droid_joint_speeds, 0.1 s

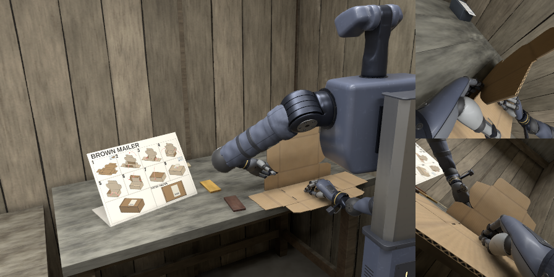R joints -24 -2 -21 90 0 27 -10, 409 -10 807, 80 26 -54, 51 18 84, 0, tips 15 54 120, 22 58 127, 4 55 127, -13 51 121, -28 49 110. L joints 42 38 -60 68 124 -68 -1, 472 115 892, -69 -66 -31, -72 59 36, 96, tips 15 12 123, 21 -107 124, 4 -107 125, -13 -107 121, -27 -102 104. Torso joints 768. Base. Camera -893 744 1522, 93 -22 -30, -24 -97 -4

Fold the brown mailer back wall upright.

[0.00, 0.00, 0.00, 0.01, 0.00, 0.00, 0.00, 0.99, 0.000, 0.000, 0.000, 0.000, 0.000, 0.000, 0.000, 0.000, 0.000, 0.000, 0.000, 0.000, 0.000, 0.000, 0.000, -0.03, 0.06, -0.15, 0.13, 0.22, -0.07, -0.64, 0.00, 0.000, 0.000, 0.000, 0.000, 0.000, 0.000, 0.000, 0.000, 0.000, 0.000, 0.000, 0.000, 0.000, 0.000, 0.000, -0.002, 0.000, 0.000, 0.00]
